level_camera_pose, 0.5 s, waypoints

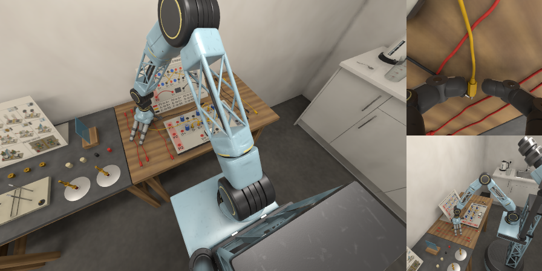R -354 770 581, -20 98 -1, -31 -7 -95, 18, tips 0 -22 158, 30 125 157, 0 20 160, -30 124 158. Base. Camera 789, 0 83 56, 100 0 0
R411692395480598499469493405018t500500500i500500500m500500500r500500500 B500500500

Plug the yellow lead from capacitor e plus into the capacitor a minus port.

R412698395480598500469494405018r500501499
